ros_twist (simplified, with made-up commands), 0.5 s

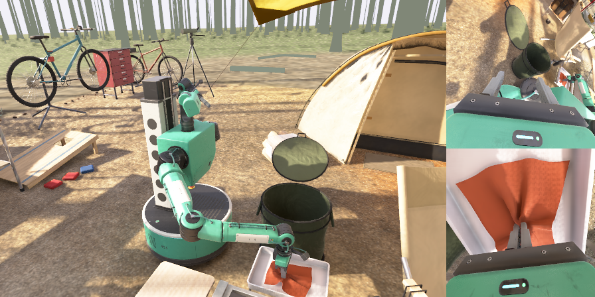R 706 -387 352, 5 -1 -100, -4 -100 0, 3. L 11 348 850, 78 6 -62, 36 -86 37, 70. Camera 846 -1299 1341, -37 84 -40, 92 40 -3

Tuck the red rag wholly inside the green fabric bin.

right_twist: {linear: {x: -0.002, y: 0.008, z: 0.087}, angular: {x: 0.00, y: 0.00, z: 0.00}}
right_gripper: {position: 0.002}
left_twist: {linear: {x: 0.000, y: 0.000, z: 0.000}, angular: {x: 0.00, y: 0.00, z: 0.00}}
left_gripper: {position: 0.070}
